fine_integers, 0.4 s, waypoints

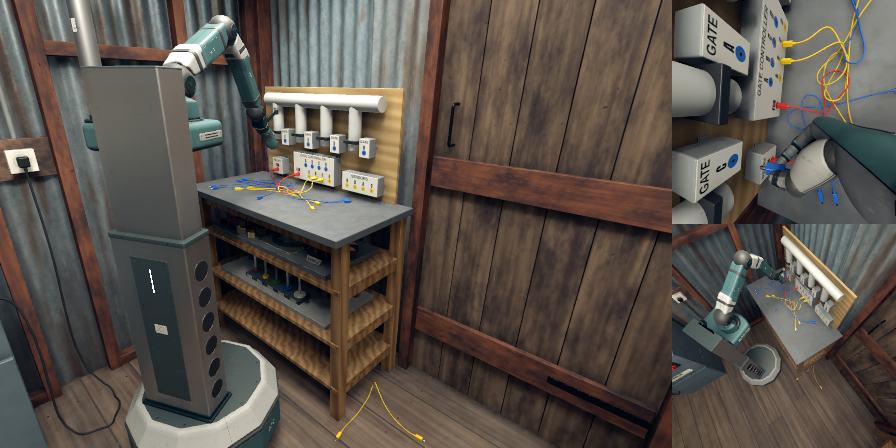R 739 19 1060, 91 31 -28, -15 -39 -91, 1, tips 15 35 124, 16 58 125, 7 45 63. Base. Camera -915 -795 1325, 90 26 -35, 29 -96 1
73907,1908,106042,-17920,8832,-10605,97,1545,3542,12379,1585,5767,12516,689,4510,6330,0,0,0

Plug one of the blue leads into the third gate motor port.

77579,765,106537,-17664,9399,-10676,0,1751,5349,11709,1889,4016,11830,679,4415,6367,4,-1,3
